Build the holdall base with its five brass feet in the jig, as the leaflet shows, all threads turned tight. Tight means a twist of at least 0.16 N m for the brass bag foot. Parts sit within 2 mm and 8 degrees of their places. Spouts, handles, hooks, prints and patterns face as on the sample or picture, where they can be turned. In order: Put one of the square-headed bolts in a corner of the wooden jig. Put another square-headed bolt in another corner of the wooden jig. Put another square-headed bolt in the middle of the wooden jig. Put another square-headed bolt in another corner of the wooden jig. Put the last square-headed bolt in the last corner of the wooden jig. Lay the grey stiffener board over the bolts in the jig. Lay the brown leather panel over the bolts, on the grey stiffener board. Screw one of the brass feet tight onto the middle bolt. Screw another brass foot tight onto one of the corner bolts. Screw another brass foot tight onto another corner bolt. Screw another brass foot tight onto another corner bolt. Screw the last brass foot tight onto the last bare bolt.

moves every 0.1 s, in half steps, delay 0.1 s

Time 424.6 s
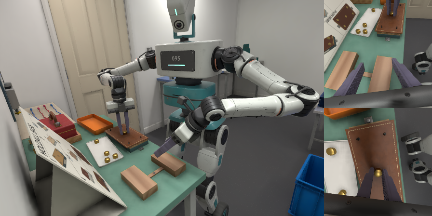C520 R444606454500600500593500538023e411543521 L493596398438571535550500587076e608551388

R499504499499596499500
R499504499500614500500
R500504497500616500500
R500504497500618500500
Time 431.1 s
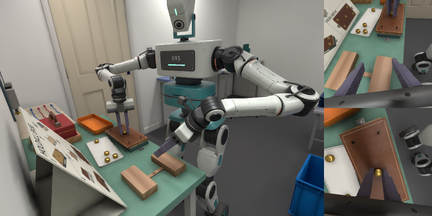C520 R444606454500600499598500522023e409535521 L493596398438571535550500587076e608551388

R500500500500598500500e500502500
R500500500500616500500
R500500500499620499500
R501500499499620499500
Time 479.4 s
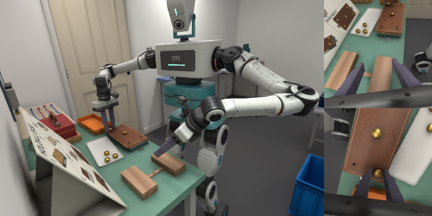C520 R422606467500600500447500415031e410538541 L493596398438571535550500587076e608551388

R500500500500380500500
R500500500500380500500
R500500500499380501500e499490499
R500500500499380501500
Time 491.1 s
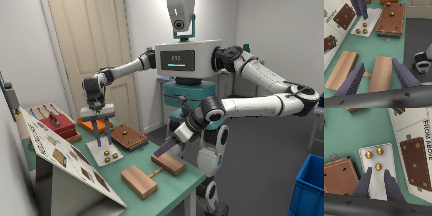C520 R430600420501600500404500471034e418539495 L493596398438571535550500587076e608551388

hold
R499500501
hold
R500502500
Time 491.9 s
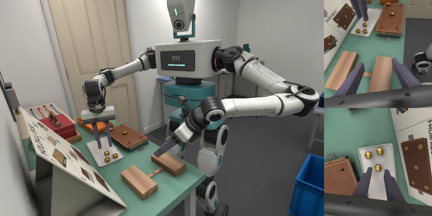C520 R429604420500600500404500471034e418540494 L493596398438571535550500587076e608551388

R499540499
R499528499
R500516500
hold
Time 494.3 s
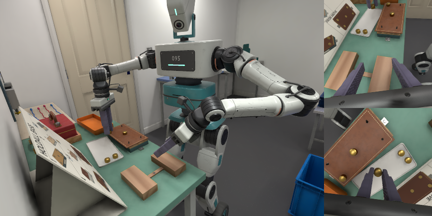C520 R431593438499600499490499401023e411533510 L493596398438571535550500587076e608551388

R508500582503402500500
R508500582503402500500
R510500580503402500500
R508498579503402500500
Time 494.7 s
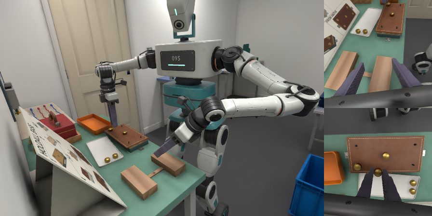C520 R433593456499600499560499420023e408532527 L493596398438571535550500587076e608551388

R507498575501402501500
R506498566501402501500
R506500552503410500500e506486549
R503500535503426500500e504486537
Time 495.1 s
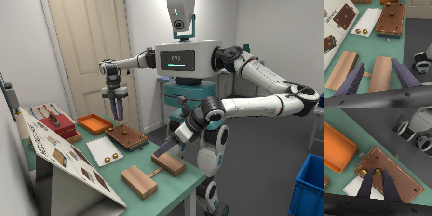C520 R435593472499600499598501481023e409530543 L493596398438571535550500587076e608551388

R501500520500450500500
R500500508500478500500
hold
hold
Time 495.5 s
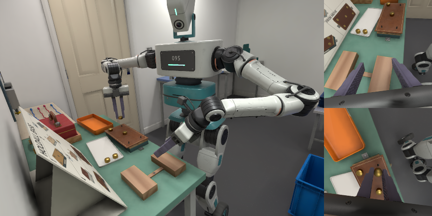C520 R436593477499600499598501519023e410528548 L493596398438571535550500587076e608551388

R500510500500500500500
R499524501500496500500
R497538503501494499500
R497546503501494499500
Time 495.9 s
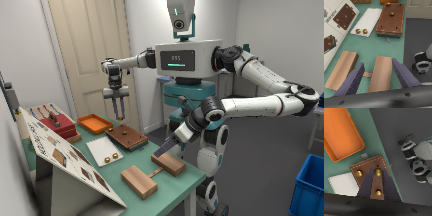C520 R436595477500600500598501521023e410529548 L493596398438571535550500587076e608551388

R499540501
R499528501
R500518500
R500516500
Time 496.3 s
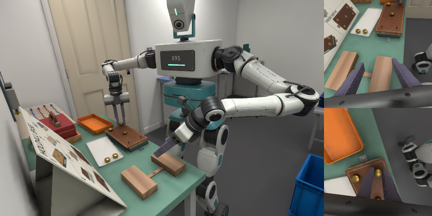C520 R435604478500600500597500523023e411532549 L493596398438571535550500587076e608551388

hold
R500506500
hold
hold
R500506500500546500500
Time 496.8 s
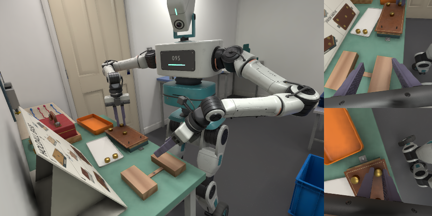C520 R435605478500600500597500523023e411532549 L493596398438571535550500587076e608551388

R500506500500594500500
R500506500500614500500
R500506500500616500500
R500506500500616500500e500502500
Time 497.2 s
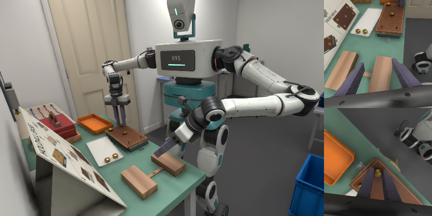C520 R435605478500600500595500469023e411533549 L493596398438571535550500587076e608551388

R499506501500616500500
R499506501500616500500
R499506501500616500500 L500500500
R499506501500616500500
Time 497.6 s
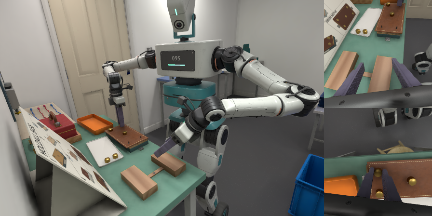C520 R435605478500600500539500408023e411534549 L493596398438571535550500587076e608551388

R499506501500616500500
R499506501500616500500e500498500
R500506503500616500500
R500506503500618500500
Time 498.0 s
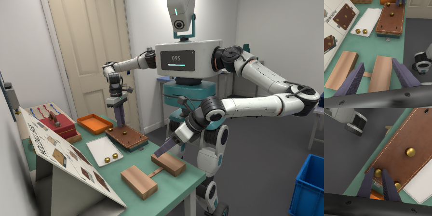C520 R435605478500600500456500410023e411535549 L493596398438571535550500587076e609551388

R500506503500618500500
R501506501501616499500
R501506501501616499500
R501506501500616500500
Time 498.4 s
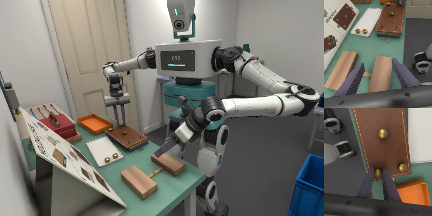C520 R435605478500600500403500476023e411536549 L493596398438571535550500587076e609551388

R501506501500616500500
R501506501501616499500
R501506501501616499500e500502497
R501506501500616500500
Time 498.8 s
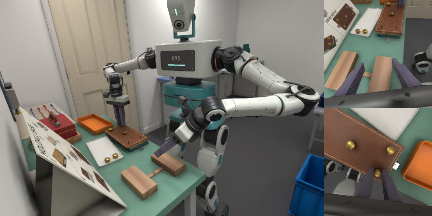C520 R435605478500600500418500558023e412537549 L493596398438571535550500587076e609551388

R503506500500616500500
R503506500501616499500
R501506499501616499500
R501506499500616500500
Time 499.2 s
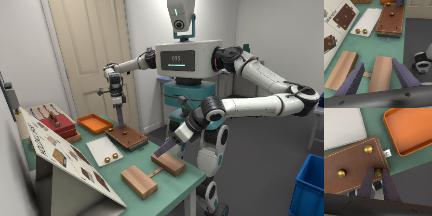C520 R435605478500600500490500600023e412538549 L493596399438571535550500587076e608551388

R501506499500616500500e500502500
R500506500500616500500
R500506500499608499500
R500506500500568500500
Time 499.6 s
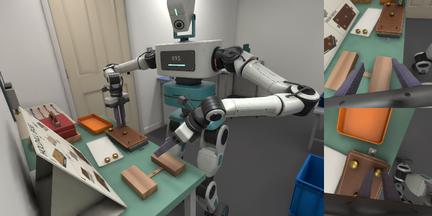C520 R435605478500600501569500572023e412539549 L493596398438571535550500587076e608551388

R500506500500526500500
hold
hold
R500506500500492500510
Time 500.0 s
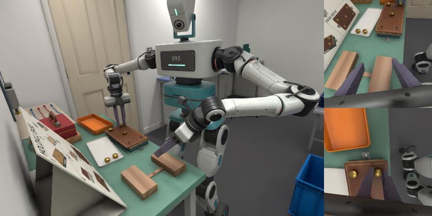C520 R435605478500600500588500548023e412539549 L493596398438571535550500587076e609551388

R500506500500478500508
R500506500500440500500
R500506500501402499500
R500506500501382499500
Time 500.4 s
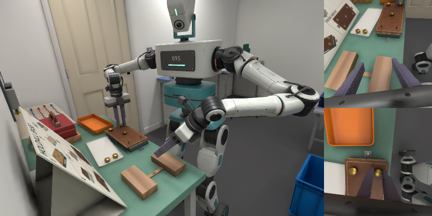C520 R435605478500600500575500566023e412539549 L493596398438571535550500587076e609551388

R500502500499380499500
R500498500499380499500
R500498500500380500500
R500500500500380500500
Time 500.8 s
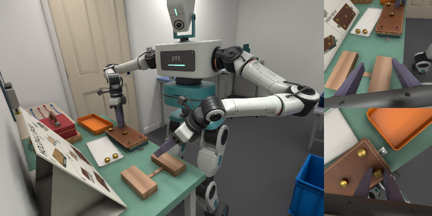C520 R435606478500600500496500600031e412539549 L493596398438571535550500587076e609551388

R499500501500380500500
R499500501500380500500
R500500500499380499500e499488501
R501500499499380499500
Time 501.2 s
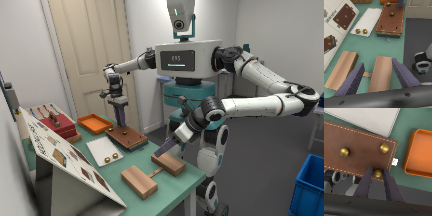C520 R435606478500600501419499559031e412538549 L493596398438571535550500587076e608551388

R500500500500380500500
R500500500500380500500
R500500500500380500500
R500500500500380500500
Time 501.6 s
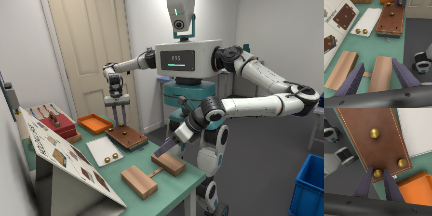C520 R435606478500600500404500474031e411537549 L493596398438571535550500587076e609551388

R500500500500380500500
R500500500500380500500e499490499
R500498500500380500500
R500498500501380499500
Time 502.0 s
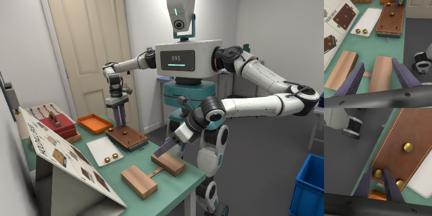C520 R435606478500600500461500408031e411535549 L493596398438571535550500587076e609551388

R500500500501380499500
R500500500500380500500
R500500500500380500500
R500500500500380500500
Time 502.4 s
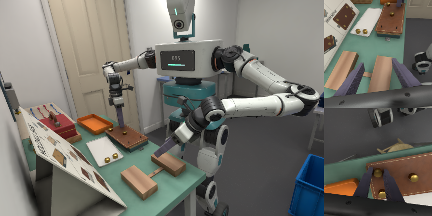C520 R435606478500600500548500412031e411535549 L493596398438571535550500587076e608551388

R500500500500380500500e497488500
R500500500500380500500
R500500500500390500485
R500500500500434500500
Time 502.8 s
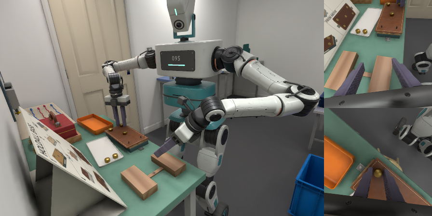C520 R435606478500600500599500483031e411533549 L493596398439571535550500587076e608551388

R500500500500482500500
R500500500500508500500
R500500500500520500500
R500500500500558500500
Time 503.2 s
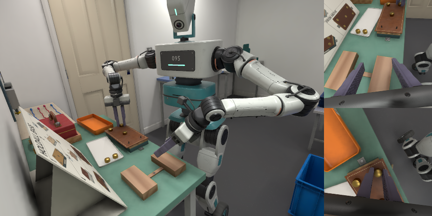C520 R435606478500600500600500509023e411533549 L493596398438571535550500587076e608551388

R500500500500598500500
R500500500500616500500
R500500500500620500490
R500500500500620500500
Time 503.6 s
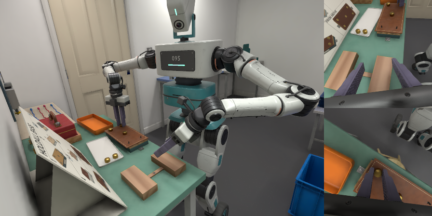C520 R435606478500600500586500449023e411534549 L493596398438571535550500587076e609551388

R500500500500618500500
R500500500500618500500e500498500
R500500500500620500500
R500500500500620500500
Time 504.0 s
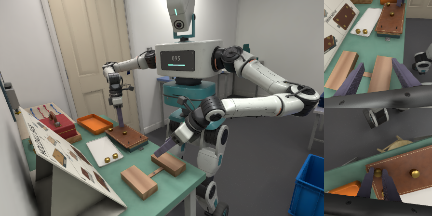C520 R435606478500600500515500401023e411535549 L493596398438571535550500587076e609551388

R500502500500620500500
R500502500500620500500
R500500500500620500500
R500500500500620500500
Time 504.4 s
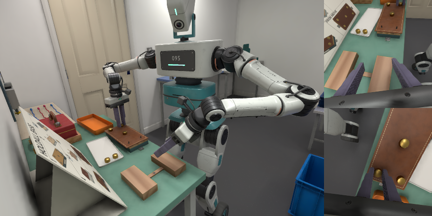C520 R435606478500600500431500427023e411536549 L493596398438571535550500587076e608551388

R500502500501620501500e499500499
R500502500501618501500
R500500500500618500500
R500502500499620501500
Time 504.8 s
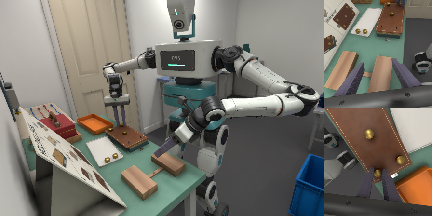C520 R435606478500600501400500508023e411537549 L493596398438571535550500587076e608551388

R500502500499620501500
R500502500500620500500
R500502500500620500500
R500502500500620500500e501504496
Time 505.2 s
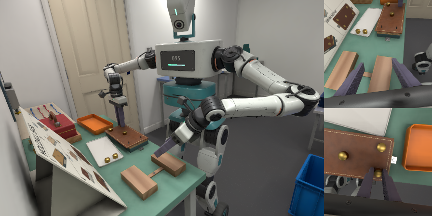C520 R435606478500600500444500583023e412538550 L493596398438571535550500587076e608551388

R500502500500620500500
R500502500500620500500
R500502500500618500500
R500502500500618500500
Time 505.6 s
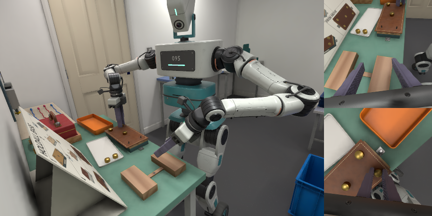C520 R435606478500600500530500595023e412539550 L493596398438571535550500587076e608551388

R500502500500612500500e500500497
R500502500500570500500
R500502500500526500500
hold
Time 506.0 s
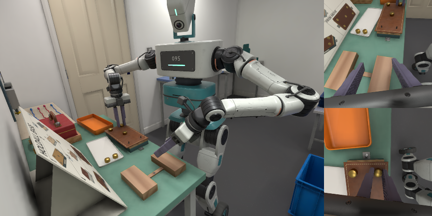C520 R435606478500600500587500550023e412540550 L493596398438571535550500587076e608551388

hold
R500502500500490500510
R500502500500476500508
R500502500500438500500
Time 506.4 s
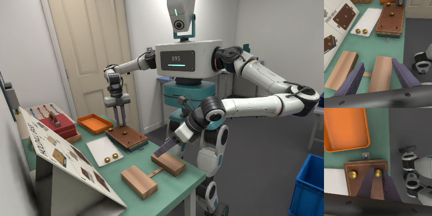C520 R435606478500600500587500550023e412540550 L493596398438571535550500587076e609551388

R500502500500400500500
R500500500501382499500
R500500500501378499500
R501500499500378500500
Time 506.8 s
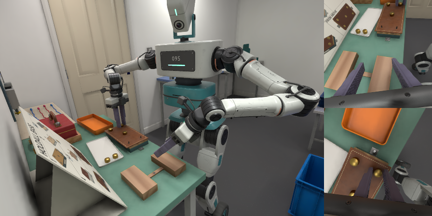C520 R435606478500600501541499591031e412540549 L493596398438571535550500587076e609551388

R500500500499380499500
R500500500499380499500e499488501
R500500500500380500500
R500500500500380500500
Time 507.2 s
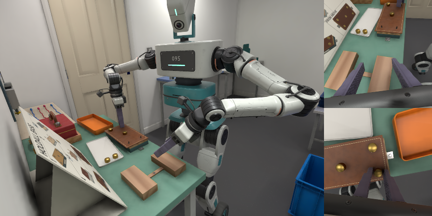C520 R435606478500600500453500588031e412538549 L493596398438571535550500587076e609551388

R500500500500380500500
R500500500500380500500
R500500500500380500500
R500500500499380499500
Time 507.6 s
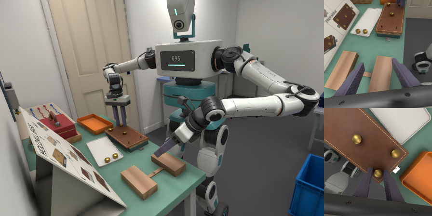C520 R435606478500600501402500518031e412537549 L493596398438571535550500587076e609551388

R500500500499380499500e499488504
R500498500500380500500
R500498500500380500500
R500500500501380499500
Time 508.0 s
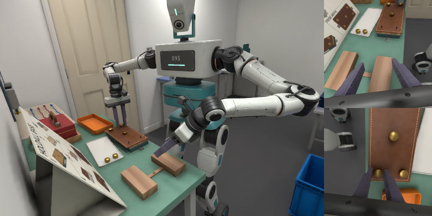C520 R435606478500600500425500434031e411536549 L493596398438571535550500587076e609551388

R500502500500380500500
R500500500500380500500
R500500500500380500500
R500500500500380500500e498490496
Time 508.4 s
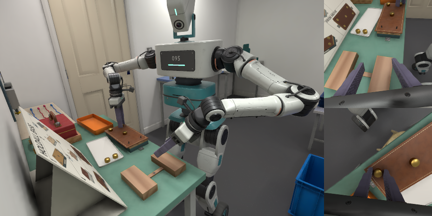C520 R435606478500600500505500400031e411535549 L493596398438571535550500587076e609551388

R500500500500380500500
R500498500500380500500
R500500500500380500500
R500500500500380500500
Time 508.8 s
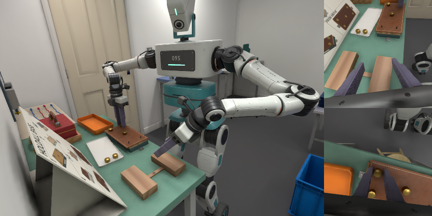C520 R435606478500600500581500442031e411534549 L493596398438571535550500587076e609551388

R500500500500390500485
R500500500500434500500
R500500500500482500500
R500500500500508500500
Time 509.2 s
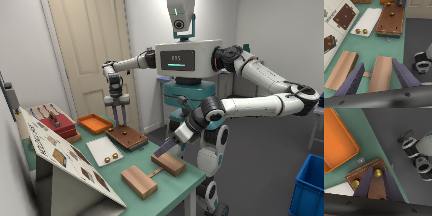C520 R435606478500600500599500511031e411533549 L493596398438571535550500587076e608551388

R500500500500520500500
R500500500500558500500
R500500500500598500500e500498497
R500500500500616500500
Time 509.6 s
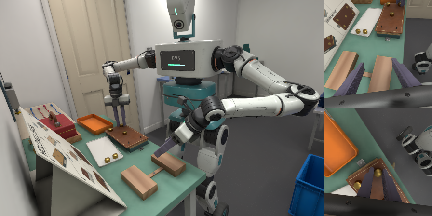C520 R435606478500600500600500490023e411534549 L493596398438571535550500587076e608551388

R500500500500618500490
R500500500500620500500
R500500500500620500500
R500500500500620500500
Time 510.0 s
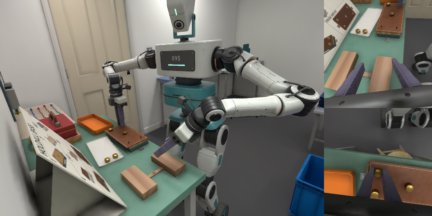C520 R435606478500600500556500417023e411534549 L493596398438571535550500587076e608551388

R500500500500620500500
R501500499500620500500e499498501
R501500499500618500500
R501500499500618500500
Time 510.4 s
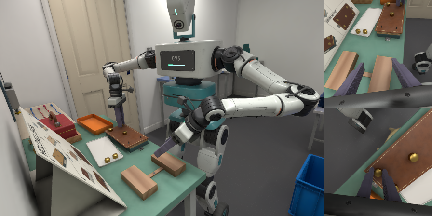C520 R435606478500600501470501405023e411535549 L493596398438571535550500587076e608551388

R501500499499620501500
R501500499499620501500
R500500500499620499500
R500502500499620499500
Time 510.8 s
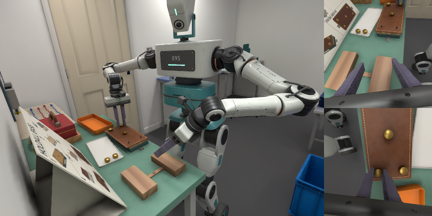C520 R435606478499600501407500464023e411537549 L493596398438571535550500587076e608551388

R500502500500620500500e500500500
R501500499501618501500
R500500500500620500500
R500502500499620501500
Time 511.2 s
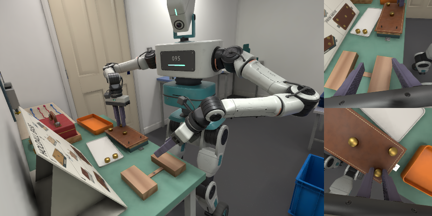C520 R435606478500600501413500550023e412537549 L493596398438571535550500587076e608551388

R500502500499620501500
R500502500500620500500
R500502500500618500500
R500502500500618500500e501502499
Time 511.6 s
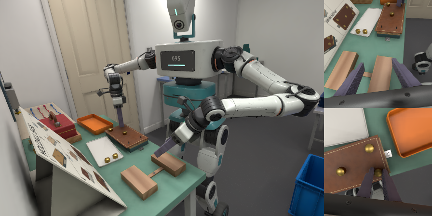C520 R435606478500600500485500599023e412539550 L493596398438571535550500587076e609551388

R500502500500620500500
R500502500500620500500
R500502500500612500500
R500502500500570500500
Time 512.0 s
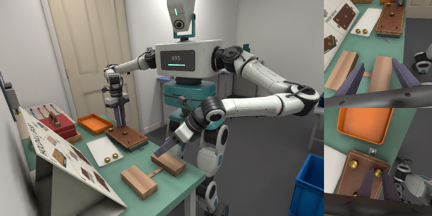C520 R435606478500600500568500573023e412540550 L493596398438571535550500587076e609551388

R500502500500526500500
hold
hold
R500502500500490500510
